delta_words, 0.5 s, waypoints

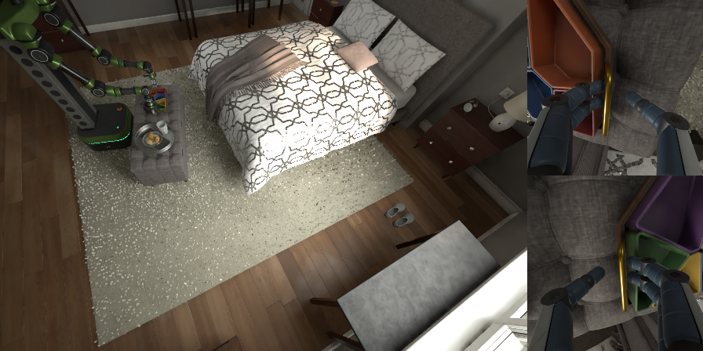R -908 1650 1569, -5 97 25, -20 -26 95, 28, tips 0 -22 145, 12 22 147, -12 22 147. L -982 1651 1915, 5 97 -25, -20 25 95, 28, tips 0 23 145, 12 -22 147, -12 -22 147. Base. Camera 2152, 8 87 48, 100 -9 0

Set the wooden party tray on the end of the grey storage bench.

R left 2 up 25 near 4 tipaway 0 open 14t500500500i500513502m500514502 L left 2 up 25 away 2 tipaway 0 open 15t500500501i500486502m500485502 B500500500
